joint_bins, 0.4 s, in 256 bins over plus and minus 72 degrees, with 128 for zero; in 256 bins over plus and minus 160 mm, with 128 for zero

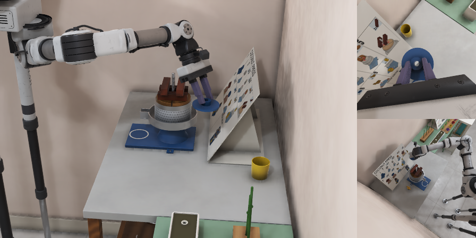R joints 51 109 -92 105 -102 83 90, 816 -42 223, 41 -28 -87, -56 -83 0, 29. Torso joints 649. Base. Camera 945 -1577 961, -12 88 -47, 99 15 2

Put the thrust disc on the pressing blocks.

119 133 142 135 137 145 141 0 128 128 128 128
